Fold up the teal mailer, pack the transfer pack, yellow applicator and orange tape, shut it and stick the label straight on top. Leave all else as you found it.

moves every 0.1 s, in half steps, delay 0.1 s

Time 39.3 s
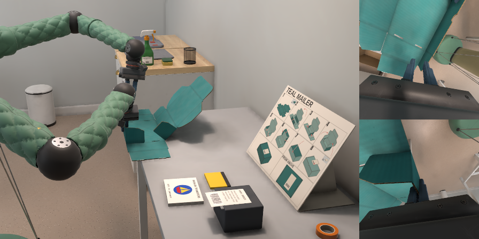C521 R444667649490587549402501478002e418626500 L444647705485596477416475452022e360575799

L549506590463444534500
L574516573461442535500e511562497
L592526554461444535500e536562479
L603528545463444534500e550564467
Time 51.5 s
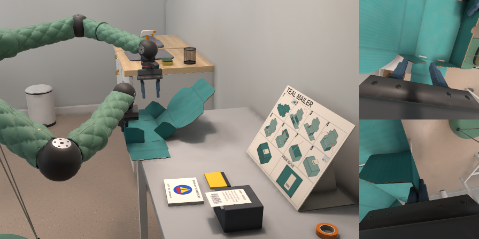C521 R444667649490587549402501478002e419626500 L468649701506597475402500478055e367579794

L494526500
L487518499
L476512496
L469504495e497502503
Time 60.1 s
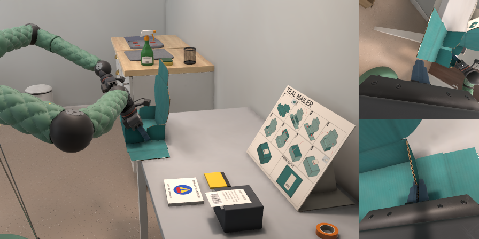C521 R469672638549587511522500402002e427609508 L423670737542566438530425441000e293595825

L518558481492482506500
L529546464
L530532459
L523516464
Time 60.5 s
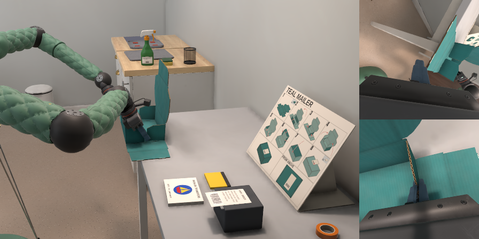C521 R469673638549587511522500402002e427609507 L428683733547564439539423450000e299598824

L512480476
L504448487
L504436493e504478501
L510448495501504499500
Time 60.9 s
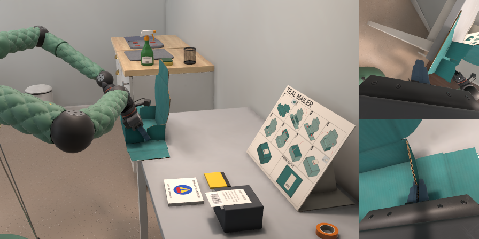C521 R469673638549587511522500402002e427609508 L431677729547564439539423450000e303598823

L530466501503516497500
L551484507503526494500
L567490508501534490500
L571490509501536487500
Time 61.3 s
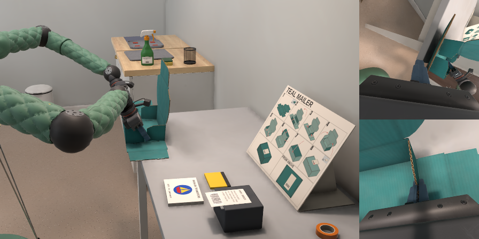C521 R469673638549587510521500402002e427609508 L439672730540564434530423444000e308597822

L568486506499536483500e576530478
L559482501499534480500e571530477
L542464490498526482500e553522481
L528444477498516484500
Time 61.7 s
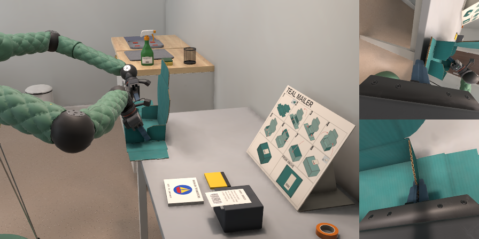C521 R469673638549587510521500402002e427609508 L452669731530559425505420440000e321603819

L516434463503506491500
L510436454507502496500
L509444456511498497500
L507458466511496500500
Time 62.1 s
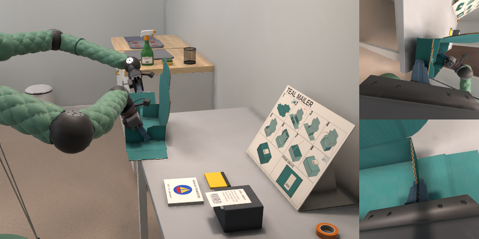C521 R469672638549586512521501402003e427609507 L456657724529559425497422438000e326601817

L504474479507498501500e528480491
Le521492492
hold
hold
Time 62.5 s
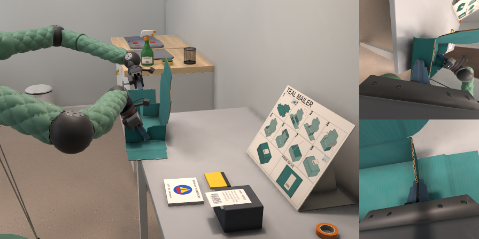C521 R469672638549586512521502402003e427609507 L457653721530563428498425434000e329596816

hold
hold
L498496496500500500540
L497496497500500500540
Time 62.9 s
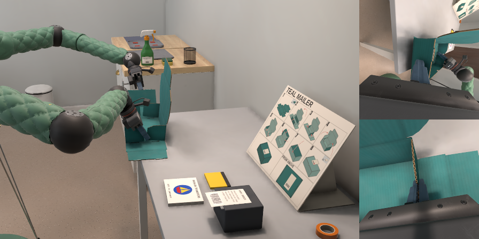C521 R469672638550586512521501402003e427609507 L457653721530563428498425434000e329596816

L497496497500500500540
L499496499500500500529
hold
hold
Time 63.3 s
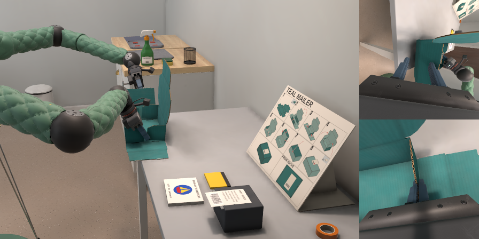C521 R469672638549586511521500402003e427609507 L457653721530563428498425434050e329596816

L501498496
L505498491499502499500
L512500481494504497500
L523508464491506497500
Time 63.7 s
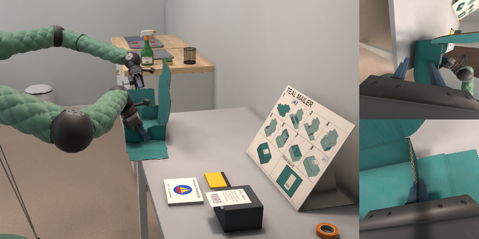C521 R469672638549586510520500402002e427609508 L458653720529562427497424435050e330596816

L528512447490506499500
L523510431492504500500e560526471
L518502426496502499500e556512473
L512500426499500499500e552506474
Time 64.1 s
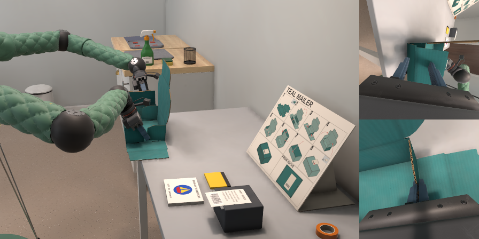C521 R469672638549586510521500402002e427609508 L463655709527556422494420440050e338601812

L509502432506498500500e552492474
L504506452519496504500e552464474
L502506474531492505500e552430474
L498506487540490504500
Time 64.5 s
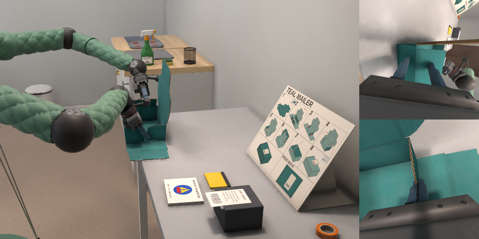C521 R469672638549587510521500402002e427609508 L465656697527562427496425434050e347597808

L497508492545490501500
L496508493545490496500
L496512493544488492500
L497516494544488489500
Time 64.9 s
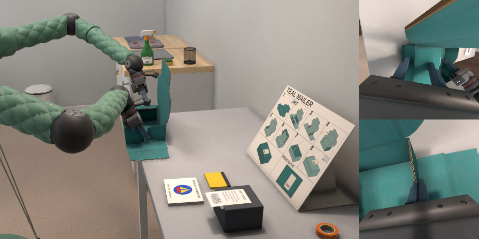C521 R469672638549587510521500402002e427609508 L465659695533581451501448415050e355578803

L498518496541488489500e552438450
L501520499539486488500
L504522501541484486500
L504528501538484486500
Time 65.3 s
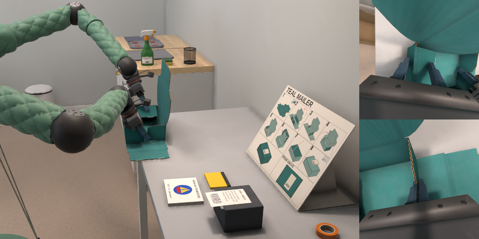C521 R469672637549587510521500402002e427609508 L465662695544587479507474404050e363563794

L506528503536482485500
L506526505532484486500
L503520506525486488500e547506456
L500512506515492492500
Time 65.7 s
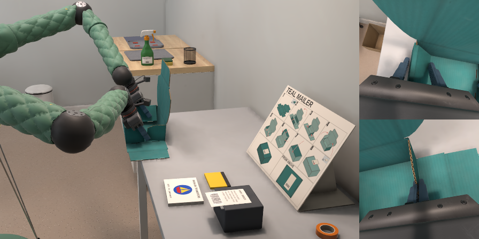C521 R469672637549587510521500402002e427609508 L467668695553584505516496401050e373562785

hold
hold
L496502510500498500460
L495506517500498500460
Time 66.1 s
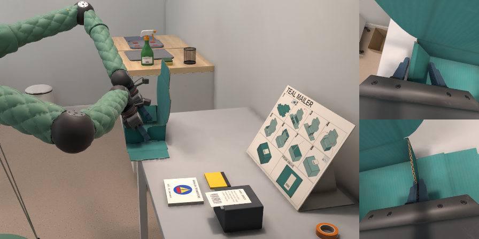C521 R469672637549587510521500402002e427609508 L467669695555583510518500402050e376562782

L495506517500498500460
L496504513501500499460
L496500507501500499473
hold
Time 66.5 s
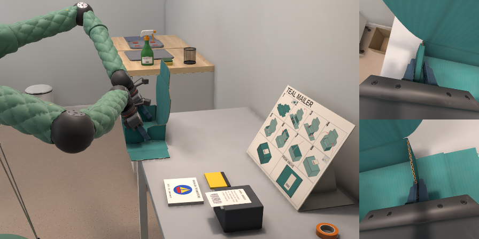C521 R469672638549587511521500402002e427609508 L466670698555583510519499402018e375563784

L497500503
L496498504
hold
hold
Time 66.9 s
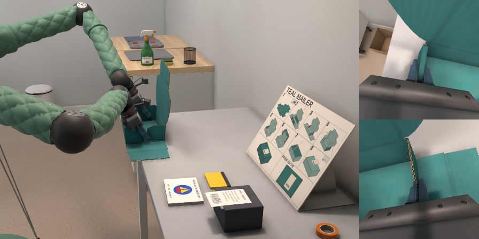C521 R469672637549587511521500402002e427609508 L466670699555583511520500402009e374563785

hold
L499504501500502500507
L497508500
L497514500
L497520500
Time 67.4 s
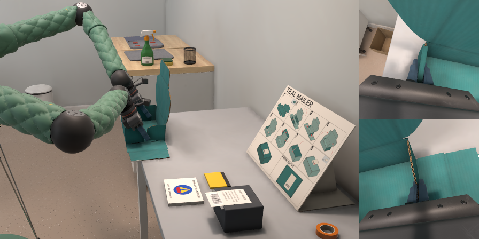C521 R469672637549587511521500402002e427609508 L466671699555583511520500402010e374563785

L497522500500502500507e511518494
L500522500e513518493
L500520500500502497500e511518494
hold
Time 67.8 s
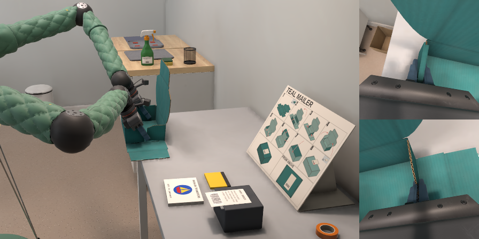C521 R469672637549587511521500402002e427609508 L466672699554584511520500402010e375564784

hold
hold
R499498501 L501518501
hold
hold
hold
R499498501500500500500
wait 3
R499498501500500500519 L503512497501502496490
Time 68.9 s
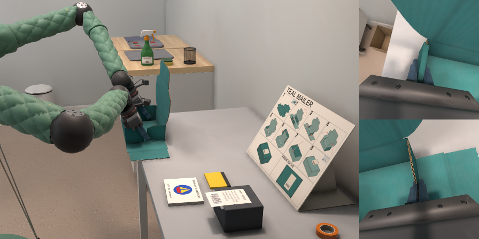C521 R469672637549587510521500402002e427609508 L466672699553584511520500402010e375563784

L503508494
R497494500 L503508494500502494500
R491484497503500500500
R474456492511502505500
